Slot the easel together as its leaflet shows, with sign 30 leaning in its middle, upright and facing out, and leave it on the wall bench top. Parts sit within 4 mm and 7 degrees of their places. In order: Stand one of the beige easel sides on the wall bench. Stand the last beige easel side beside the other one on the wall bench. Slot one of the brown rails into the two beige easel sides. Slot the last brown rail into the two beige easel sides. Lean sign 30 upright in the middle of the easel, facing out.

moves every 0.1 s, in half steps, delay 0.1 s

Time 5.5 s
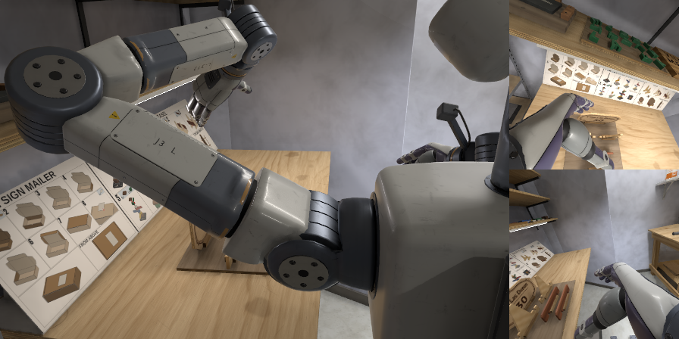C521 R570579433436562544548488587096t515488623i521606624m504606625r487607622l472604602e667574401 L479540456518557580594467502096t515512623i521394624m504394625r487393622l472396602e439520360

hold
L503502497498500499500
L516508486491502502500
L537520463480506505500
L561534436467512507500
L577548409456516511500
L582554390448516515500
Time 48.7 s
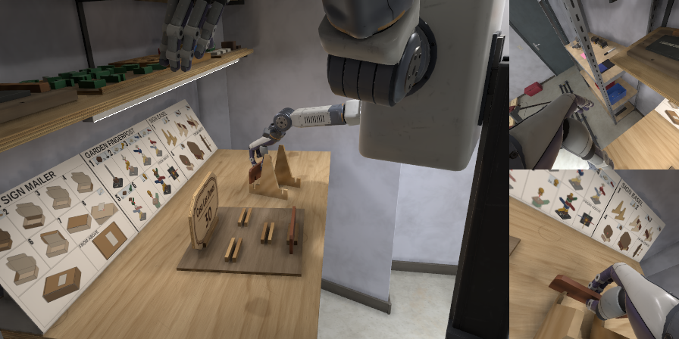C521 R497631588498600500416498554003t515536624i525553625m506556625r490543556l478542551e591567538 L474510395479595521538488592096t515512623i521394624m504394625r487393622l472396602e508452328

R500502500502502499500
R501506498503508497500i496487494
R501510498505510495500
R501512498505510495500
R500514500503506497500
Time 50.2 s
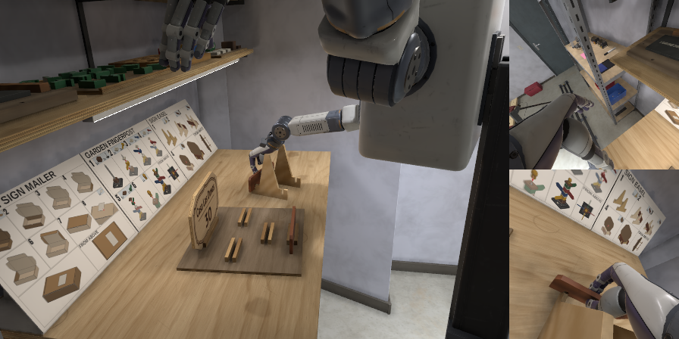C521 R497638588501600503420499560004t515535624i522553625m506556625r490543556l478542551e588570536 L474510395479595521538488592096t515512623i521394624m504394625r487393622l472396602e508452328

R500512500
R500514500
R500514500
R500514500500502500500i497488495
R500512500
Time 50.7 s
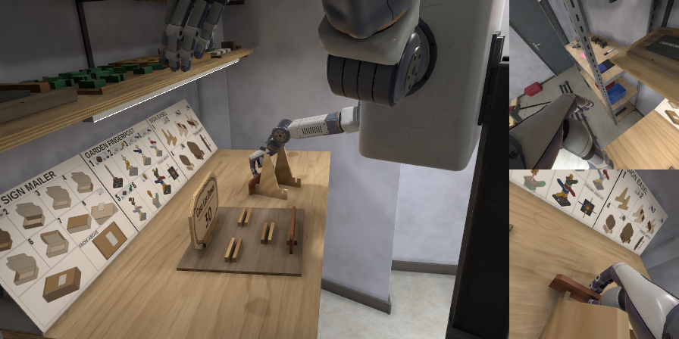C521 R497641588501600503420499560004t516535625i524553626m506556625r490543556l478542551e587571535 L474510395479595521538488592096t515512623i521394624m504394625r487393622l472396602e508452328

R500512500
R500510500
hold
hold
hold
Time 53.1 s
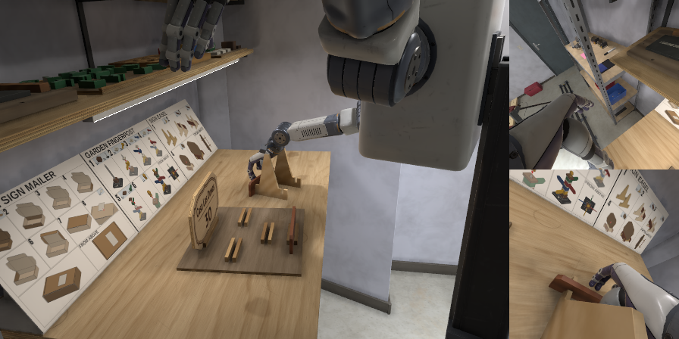C521 R497643588501600503420499560039t515519625i524574626m507574625r490541566l478539560e586571534 L474510395479595521538488592096t515512623i521394624m504394625r487393622l472396602e508452328

R500448500
R500424500
R500404500e531470529
R501394496
R504388485503498503500
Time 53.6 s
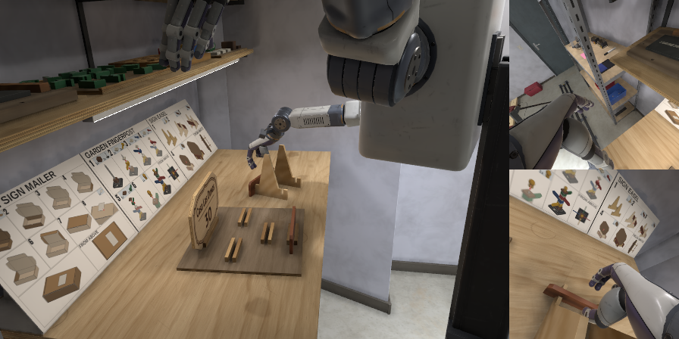C521 R497630588501600503420499560039t515519625i524574626m507574625r490541566l478539560e590568538 L474510395479595521538488592096t515512623i521394624m504394625r487393622l472396602e508452328

R508386471506496508500
R515398444513492514500
R522418419517488521500
R528448398524486525500
R531474388525484528500
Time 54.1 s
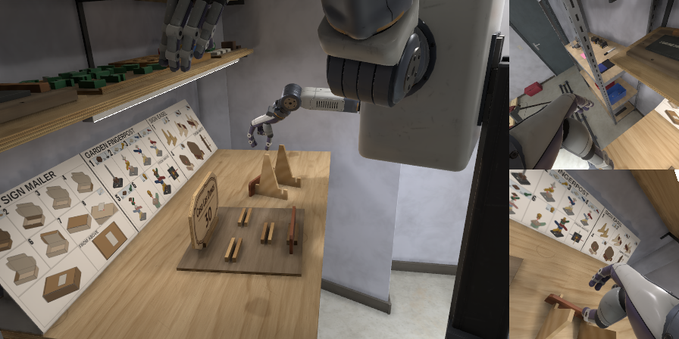C521 R500604577490599513418485555039t515519625i524574626m507574625r490541566l478539560e604563542 L473510395479595521538488592096t515512623i521394624m504394625r487393622l472396602e508453328

R531496382525482528500
R529506379525482530500
R530514378520482524500
R530520378516482517500
R529526379510482507500
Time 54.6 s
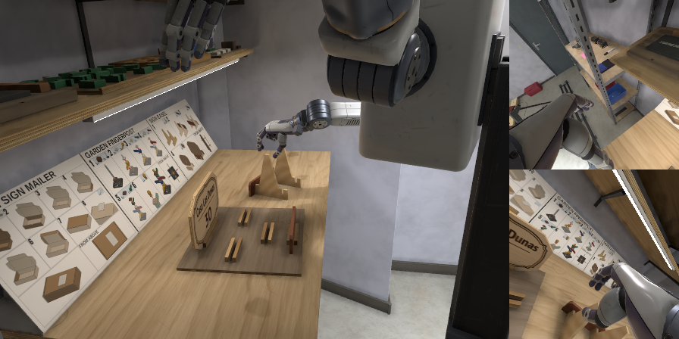C521 R506603550467590529418458538039t515519625i524574626m507575625r490541566l478539560e624570532 L474510395479595521538488592096t515512623i521394624m504394625r487393622l472396602e508453328

R529532379502482499500
R526538383495482488500e519510478
R525544387489482480500e505506491
R522546392485482473500e488508499
R521550394481482470500e477512500
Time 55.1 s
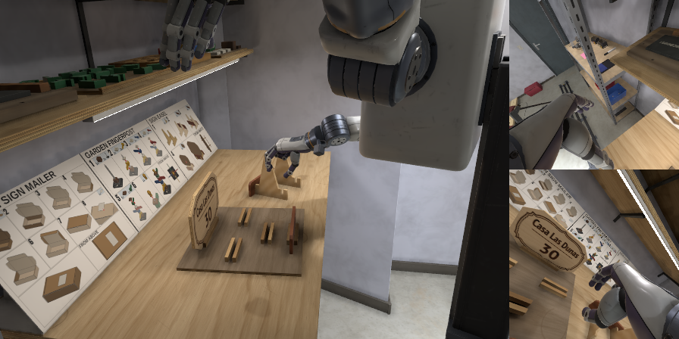C521 R512611522468592523411463526039t515519625i524574626m507575625r490541566l478539560e631575524 L474510395479595521538488592096t515512623i521394624m504394625r487393622l472396602e508452328

R519550395479484465500
R520550398479484465500
R519548401480484466500
R518546412481486470500
R511544437487490478500
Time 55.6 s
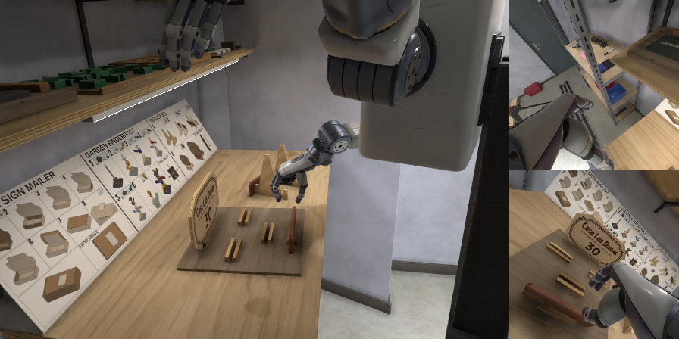C521 R518623498492600505402491518039t515519625i524574626m507575625r490541566l478539560e624579522 L474510395479595521538488592096t515512623i521394624m504394625r487393622l472396602e508452329

R506540464491494487500
R501530488497498495500
R502520499
hold
R500504500
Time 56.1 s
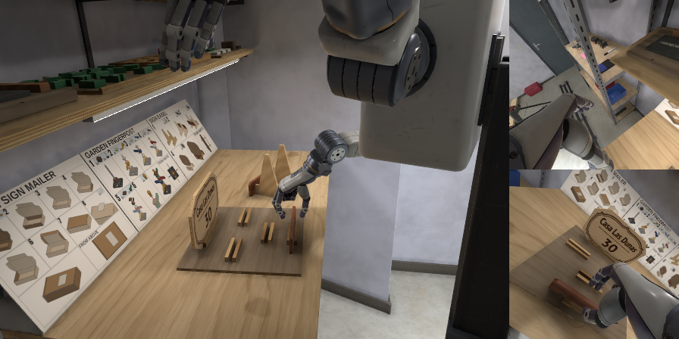C521 R519630491500600500401500515039t515519625i524574626m507575625r490541566l478539560e621583519 L474510395479595521538488592096t515512623i521394624m504394625r487393622l472396602e508453329

hold
hold
hold
R500510500t500506500i500494500m499495500
R500524500
R500538500t500506500i500494500m500495500
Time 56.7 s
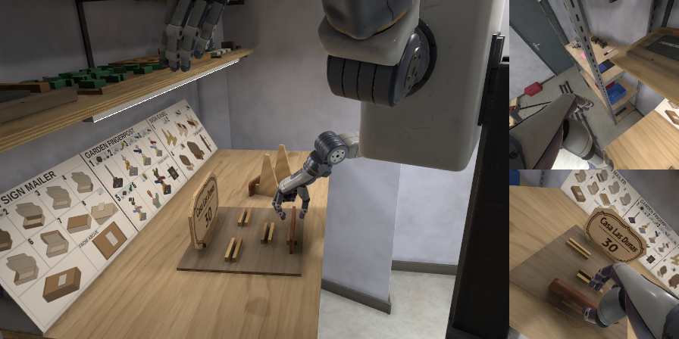C521 R519631491500600500401500515037t515521625i524573626m507573625r490541566l478539560e621583519 L474510395479595521538488592096t515512623i521394624m504394625r487393622l472396602e508453328

R498544499t500505500i500494500m500495500
R498540499t500505500i500494500m500495500
R498530499t500505500i500494500m500495500
R498518499t500505500i500494500m500495500
R500510500t500505500i500494500m500495500
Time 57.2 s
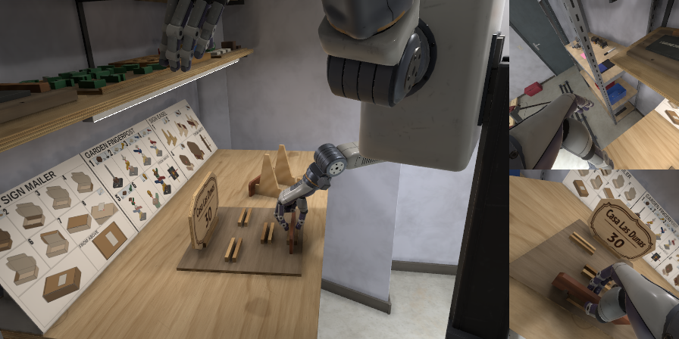C521 R519640491500600500401500515017t515530625i524562626m506564625r490541566l478539560e621585516 L474510395479595521538488592096t515512623i521394624m504394625r487393622l472396602e508453328

Rt500505500i500493500m500495500
Rt500505500i500493500m500495500
Rt500506500m500495500
Rt500501499i499499499m500495500
Rm500495500
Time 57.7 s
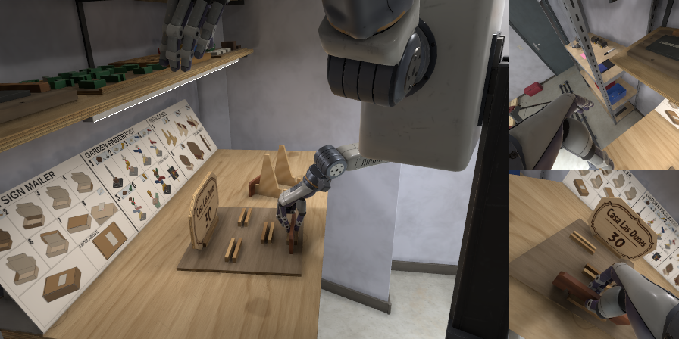C521 R519641491500600500401500515006t515535625i525556627m506557625r490541566l478539560e621585516 L474510395479595521538488592096t515512623i521394624m504394625r487393622l472396602e508453328

Rt500509498i498493498m500498499l501500499
Rt501517496i498490498m500497498r500500498l501500498
R500496500t502522493i498488497m499494496r500500497l501500497
R500488500t502522492i497487495m499492495
R500474500r500500497l501500497
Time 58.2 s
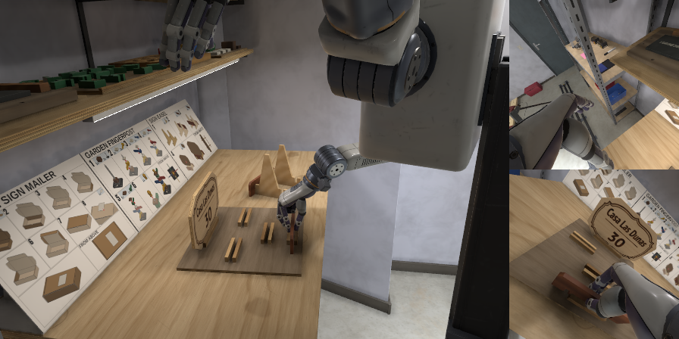C521 R519640491500600500401500515003t515536625i525555627m506556626r490541564l479539558e621585516 L474510395479595521538488592096t515512623i521394624m504394625r487393622l472396602e508453328

R499460502r500500497
R500456500m500492496l500500498
R500462500r500500497l500500498
R500476500
Rr500501497l500501498
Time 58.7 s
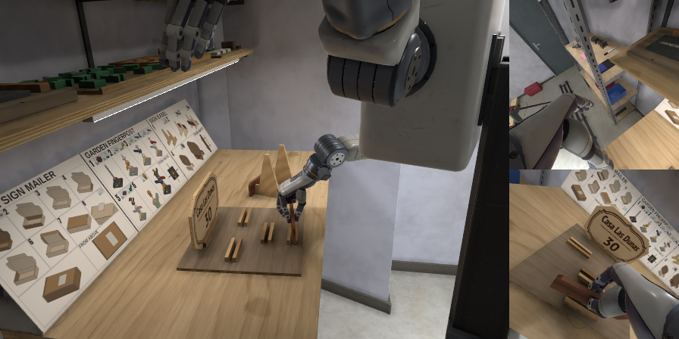C521 R519632491500600500401500515003t514536625i524554627m507556625r490540560l479539554e621584518 L474510395479595521538488592096t515512623i521394624m504394625r487393622l472396602e508453328

R500496500
hold
Rr499501498l500501499
R500498500
R500488506501502502500
R501478519504504507500
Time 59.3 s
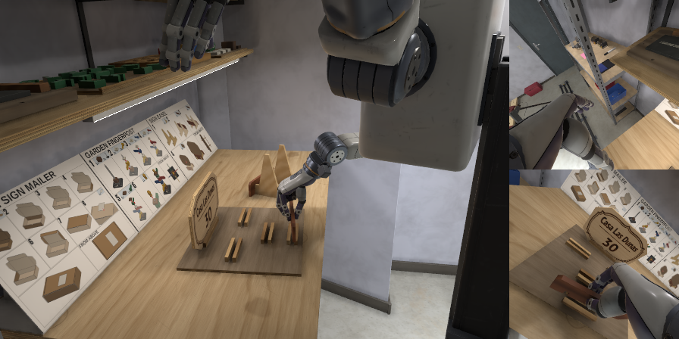C521 R519631491500600500401500515003t514536625i524554627m507556625r490542557l478541552e621583518 L474510395479595521538488592096t515512623i521394624m504394625r487393622l472396602e508453328

R503470540508508517500
R508470562514510525500e547470517
R510468577519512530500
R511466588522514533500
R509466588521516535500
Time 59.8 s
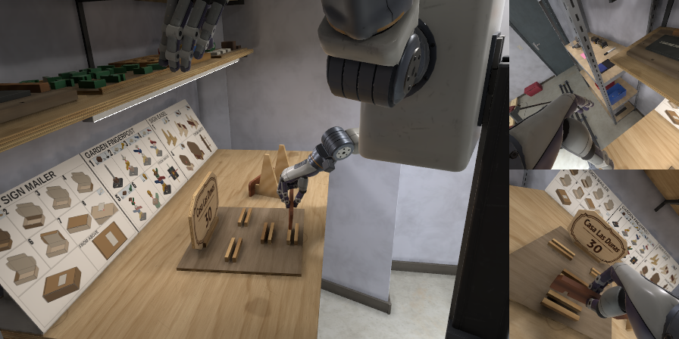C521 R519625502486599509403485520003t514536625i524554627m507556625r490542556l478541552e628579521 L474510395479595521538488592096t515512623i521394624m504394625r487393622l472396602e508453328

R508466591521516537500
R508468598518518534500
R509470610515518527500t504521493r500501499l500501499
R507478618506520514500
R505486626497520503500e498466539
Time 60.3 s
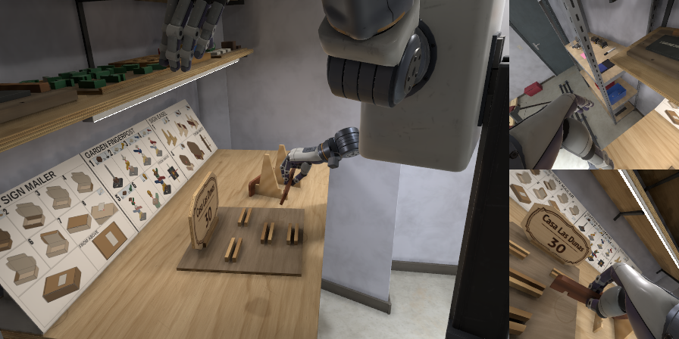C521 R521617525464589526414457528003t515536625i524554627m507556625r490542556l478541551e641574518 L474510395479595522538488592096t515512623i521394624m504394625r487393622l472396602e508453328

R501498623484520489500e477452566
R499506616477520479500e463442581
R497510607473518472500
R499510599473516470500
R500510598471516469500
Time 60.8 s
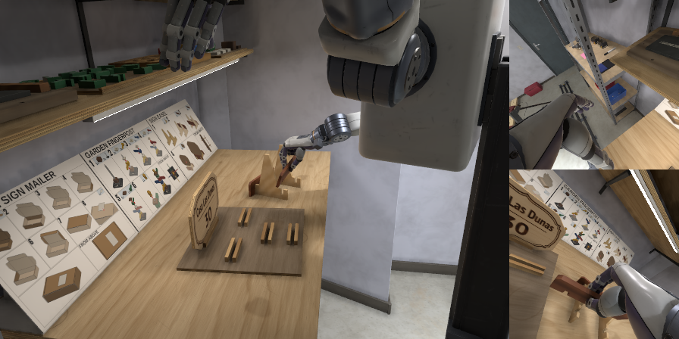C521 R522616550472594522417465544003t515536625i524554627m507556625r490543556l478542551e636563532 L474510395479595521538488592096t515512623i521394624m504394625r487393622l472396602e508453328

R501514594473516472500
R500532581475514477500
R500554560480510482500
R499560533489504489500
R500550515
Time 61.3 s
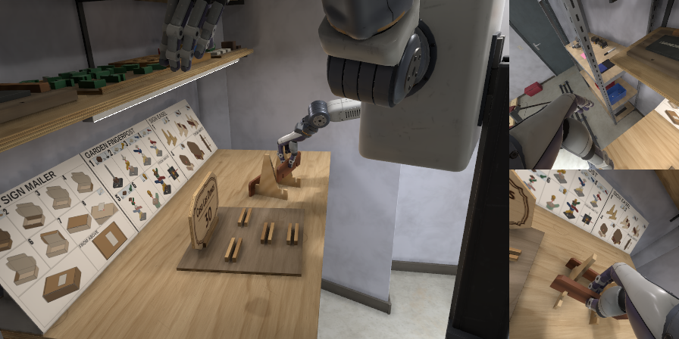C521 R523623571497600502419496559003t515536625i524554627m507556625r490543556l478542551e624558541 L474510395479595521538488592096t515512623i521394624m504394625r487393622l472396602e508453329

R500532500t504521492i497489496m499490495
R501518498
hold
hold
hold
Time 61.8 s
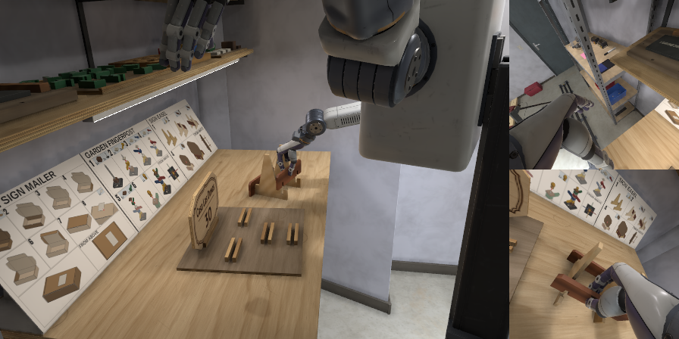C521 R523631573499600500419499559003t515537625i524555627m507556625r490543556l478542551e621561540 L474510395479595521538488592096t515512623i521394624m504394625r487393622l472396602e508453328

R500502500
R501504498
R501508498498498499500
R501512498
R500514500
R500514500
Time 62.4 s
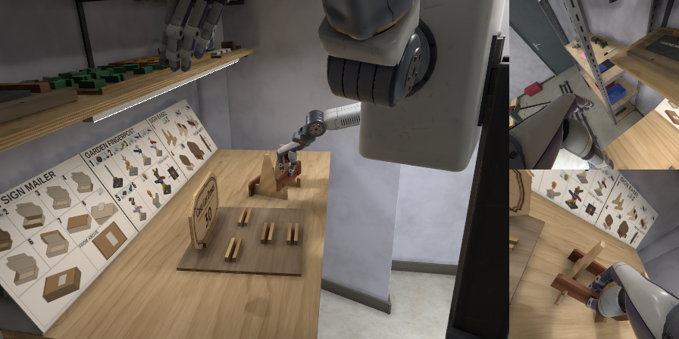C521 R523632573499600499419500558003t515537625i524555627m507556625r490543556l478542551e621562540 L474510395479595521538488592096t515512623i521394624m504394625r487393622l472396602e508453328

R500514500
R500512500
R500512500
R502512501
R502514501
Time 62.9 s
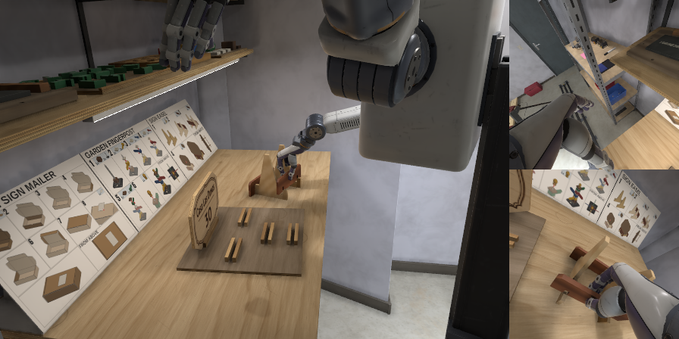C521 R523635573499600499419500558003t515537625i524555627m507556625r490543556l478542551e620563539 L474510395479595521538488592096t515512623i521394624m504394625r487393622l472396602e508453328

R500514500
R500514500
R500512500
R500512500
R500512500
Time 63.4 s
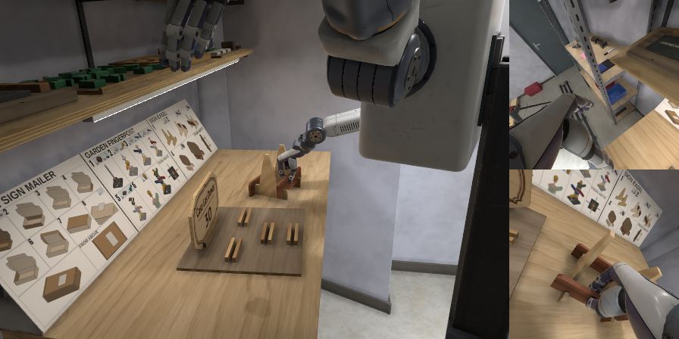C521 R523639573499600499419500558003t515537625i524555627m507556625r490543556l478542551e619565538 L474510395479595521538488592096t515512623i521394624m504394625r487393622l472396602e508453328

R500514500501498498500
R500514500
R500512500500498500500
R500512500
R501512498500498500500
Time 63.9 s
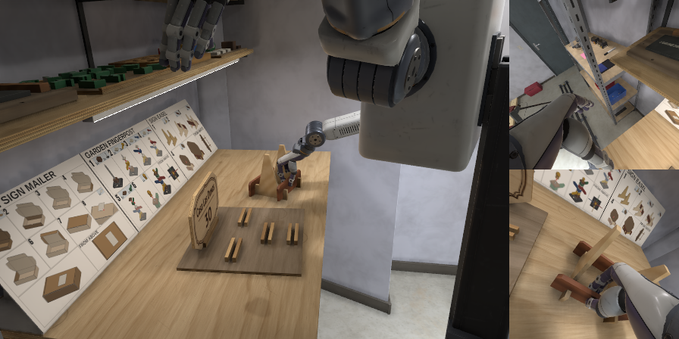C521 R523641573500600499418500557003t515537625i524555627m507556625r490543556l478542551e618566537 L474510395479595521538488592096t515512623i521394624m504394625r487393622l472396602e508453328

R501508498
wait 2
R500506500t504516494i498491497m499492496
R500504500t501506498i499497499m499497499
Rt500499500i500501500m500501500
Rt500498500i500503500m500503500
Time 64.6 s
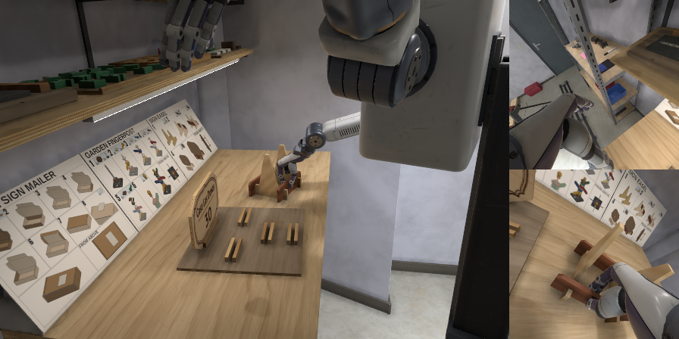C521 R523643573500600499418500557004t515536625i525555627m507556625r490543556l478542551e618566537 L474510395479595521538488592096t515512623i521394624m504394625r487393622l472396602e508453328

Rt500496500i500506500m501505500
Rt500486499i501519499m500516499r500499502l500499501
Rt500484499i499521499m500517500r500498506l501498505
Rt500489499i499512498m499511500r500499504l500498504
Ri499503499r500499507l501498506
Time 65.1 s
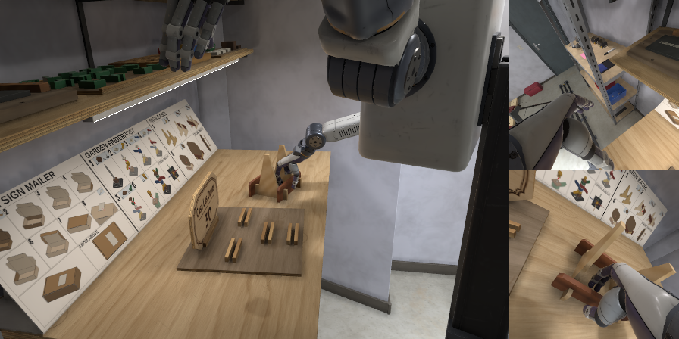C521 R523643573500600499418500557037t515521624i524575626m507573625r490541559l478540554e618567537 L474510395479595521538488592096t515512623i521394624m504394625r487393622l472396602e508453328

hold
Ri500499500r500499504l501500504
Rr500500502l500500502
hold
R500496500
R500494500
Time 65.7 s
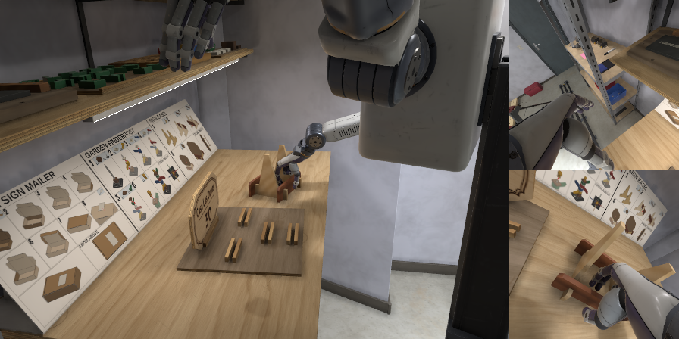C521 R523643573500600499418500557040t515519624i524574625m507574625r490540566l478539560e618567537 L474510395479595521538488592096t515512623i521394624m504394625r487393622l472396602e508453328

R500484500
R500472500
R500446500
R500422500
R500404500
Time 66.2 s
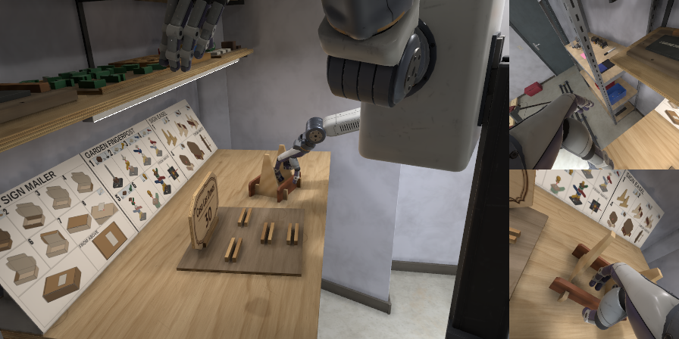C521 R523636573500600499418500557040t515519624i524574625m507574625r490540566l478539560e619564538 L474510395479595521538488592096t515512623i521394624m504394625r487393622l472396602e508453328

R498396499
R492390492503498503500e516450523
R483388481509498505500
R468394458516496509500
R453410439522494510500
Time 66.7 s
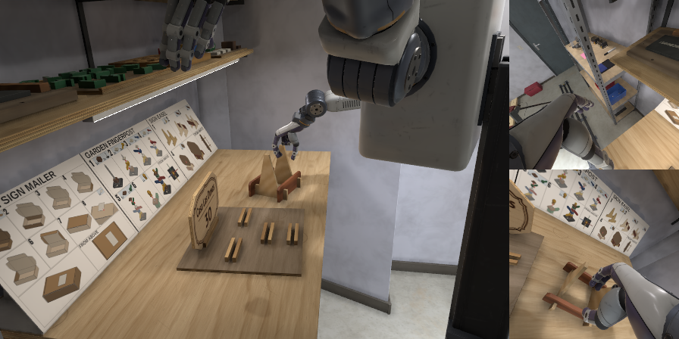C521 R522614572498600502417497556040t515519624i524574625m507574625r490540566l478539560e624554543 L474509395479595521538488592096t515512623i521394624m504394625r487393622l472396602e508452329

R438436423529492514500
R430458416535490516500
R424478408536490518500
R422486406537490516500
R421492403534490513500e428574459
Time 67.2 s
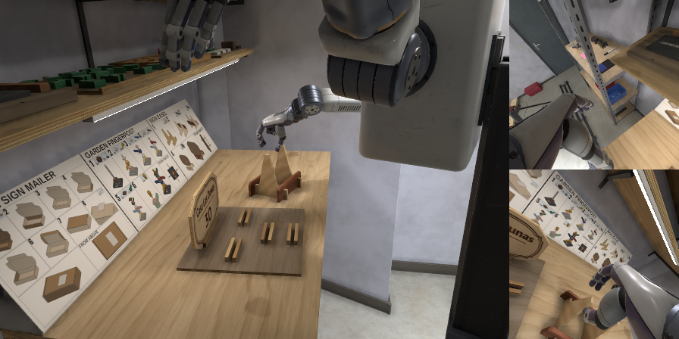C521 R507599556486596525415476547040t515519624i524574625m507574625r490540566l478539560e618561541 L474510395479595521538488592096t515512623i521394624m504394625r487393622l472396602e508452329

R419492403531490507500e416564460
R417494404529488502500
R416494406524488494500
R415496404520488487500
R415496404516488480500
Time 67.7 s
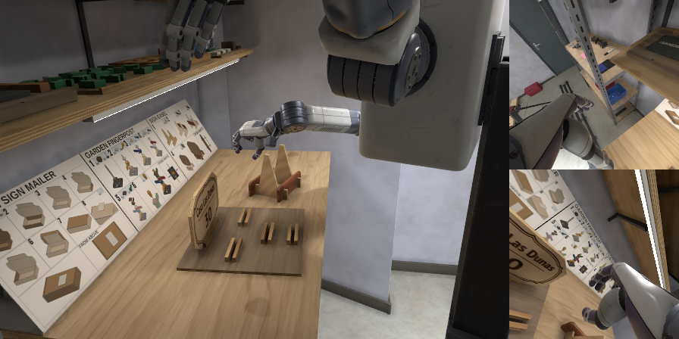C521 R486597532479586547413462531040t515519624i524574625m507574625r490540566l478539560e598576531 L474510395479595521538488592096t515512623i521394624m504394625r487393622l472396602e508452329

R414498406514488473500e367506455
R414500408511490468500e362492451
R412498405508490463500
R415500408506490462500
R420502414506490464500
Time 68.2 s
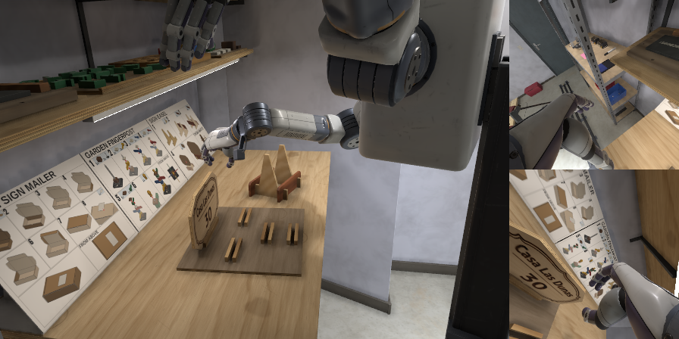C521 R466596510496584554404483520040t515519624i524574625m507574625r490540566l478539560e567578519 L474510395479595521538488592096t515512623i521394624m504394625r487393622l472396602e508452329

R430510424505492468500
R455520454501494480500
R478528483501496490500
R497526503
R502518507
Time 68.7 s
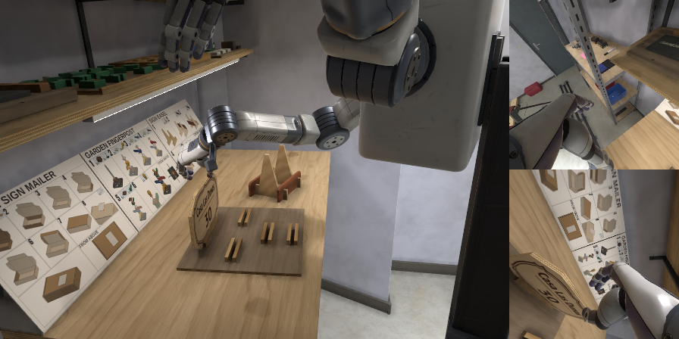C521 R454600498509582557401501515040t515519624i524574625m507574625r490540566l478539560e547573506 L473510395479595521538488592096t515512623i521394624m504394625r487393622l472396602e508452329

hold
hold
hold
hold
hold
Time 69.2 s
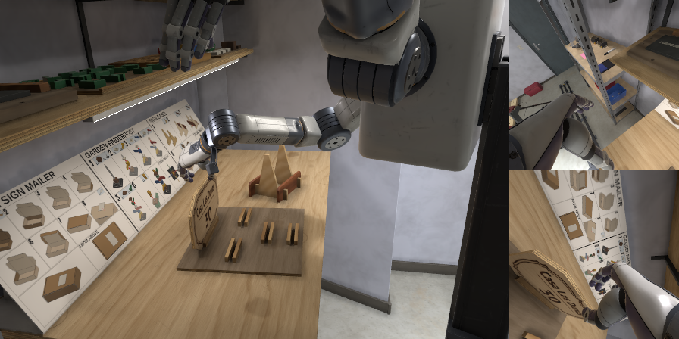C521 R455602499509582557401500515040t515519624i524574625m507574625r490540566l478539560e547574506 L474510395479595521538488592096t515512623i521394624m504394625r487393622l472396602e508452329

R500512506t500505500i500496500m500495500
R499528510
R500548516i500496500m500495500
R502558517t500503500i500496500m500495500e513510504
R502552517t500503500i500496500m500495500
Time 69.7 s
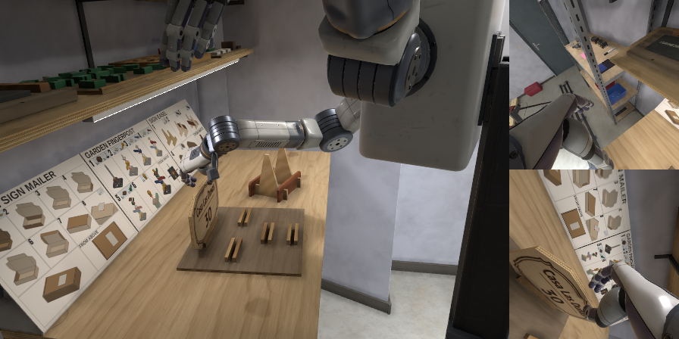C521 R455606501509582557401500515031t515523624i524570625m507570625r490540566l478539560e549575506 L474510395479595521538488592096t515512623i521394624m504394625r487393622l472396602e508452328

R501538513t500503500i500496500m500495500
R500522508t500504500i500496500m500495500
R501514504t500504500i500496500m500495500
R499506502t500504500i500496500m500495500
Rt500504500i500496500m500495500
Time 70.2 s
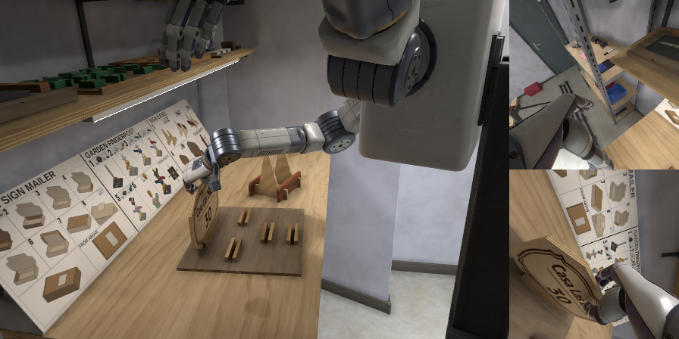C521 R455615503509582557401500515018t515529624i524563625m507561625r490540566l478539560e551576507 L474510395479595521538488592096t515512623i521394624m504394625r487393622l472396602e508453328

R500500500500502500500t500504500i500496500m500495500
Rt500504500i500496500m500495500
Rt500504500i500495500m500495500
Rt500502500i500495500m500499500
Rt500499500i500495500
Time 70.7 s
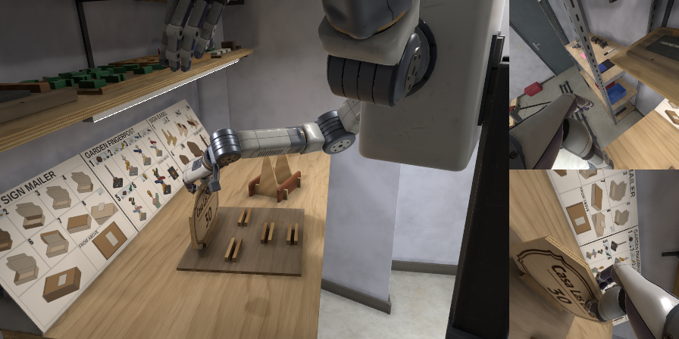C521 R455615503509582557401500515007t515533625i524557625m507555626r490540566l478539560e550576506 L474510395479595521538488592096t515512623i521394624m504394625r487393622l472396602e508452328

Ri500495500
Rt500505499i499499500m499497499
Rt501513496i499497498m499494497r500500498l501500498
Rt501519494i498495497m499492496r500500497
Rt502518494i498493497m500491496r500500497l501501497
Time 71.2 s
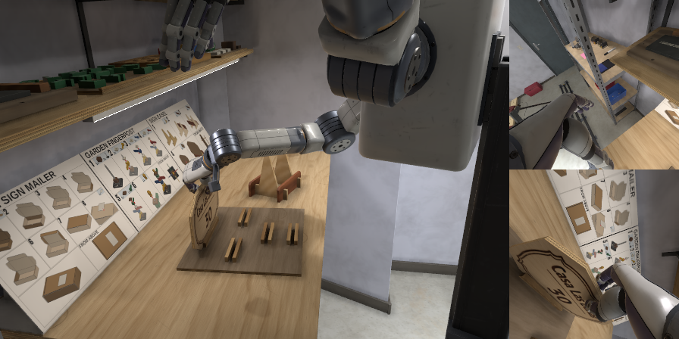C521 R455615503509582556401500515005t515534624i524554625m506554625r490540565l479539559e550576506 L474510395479595521538488592096t515512623i521394624m504394625r487393622l472396602e508452328

Rr500500497
Rr500500497l501500497
R500492500t501517494r500500497l500500498
R500482500r500500497l500500498
R498466499m498491495r500501497l500500498
R500456500
